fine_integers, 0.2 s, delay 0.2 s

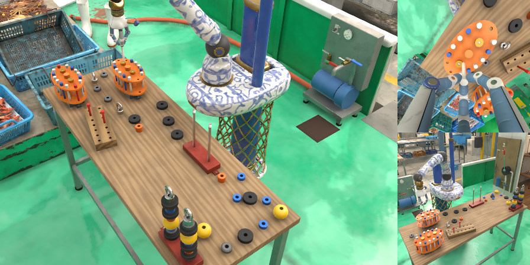R 338 -410 271, 1 1 -100, 98 21 1, 9, tips 0 -12 145, 12 7 146, -10 6 146. Base. Camera 1098 1300 1326, -44 -60 -67, -82 58 1
33827,-40993,27090,19758,24399,168,878,0,-1217,14528,1155,662,14553,-1014,581,14563,0,0,0

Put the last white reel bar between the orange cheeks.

30116,-45823,26001,18931,24998,41,2258,0,1224,12940,-1928,-1106,11971,2056,-1162,11944,1,-15,-1
